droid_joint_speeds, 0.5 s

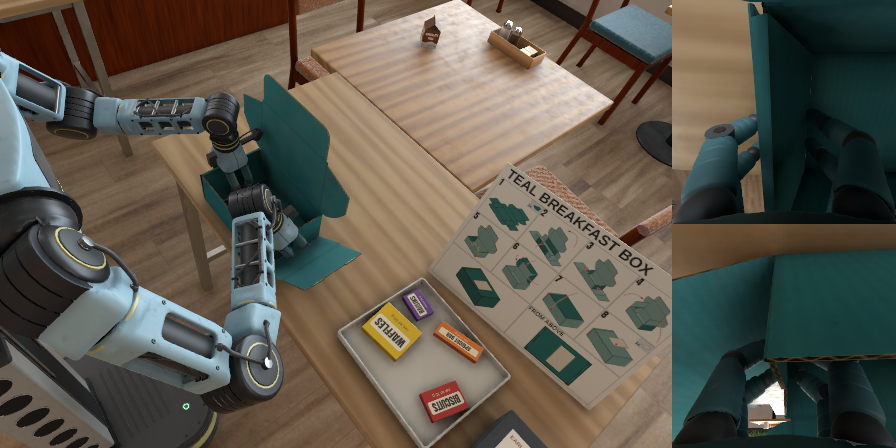R joints 32 36 -61 108 22 -79 -29, 479 -123 39, 44 1 -90, 0 100 1, 0, tips 17 -7 131, 19 8 127, -19 9 131, -19 -7 125. L joints 28 16 -42 92 24 -101 132, 467 110 32, 9 5 -99, 2 -100 -5, 30, tips 18 30 131, 19 -17 131, -19 -23 131, -19 32 131. Torso joints 732. Base. Camera 122 -582 899, 44 41 -80, 78 -61 11

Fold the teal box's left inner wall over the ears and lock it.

[0.00, 0.00, 0.00, 0.00, 0.00, 0.00, 0.00, 1.00, 0.000, 0.000, 0.000, 0.000, 0.000, 0.000, 0.000, 0.000, 0.000, 0.000, 0.000, 0.000, -0.19, 0.13, 0.30, 0.15, 0.32, 0.23, -0.16, 1.00, 0.000, -0.052, -0.020, 0.000, 0.067, -0.044, 0.000, 0.075, -0.036, 0.000, -0.075, -0.029, 0.000, 0.000, 0.000, 0.000]
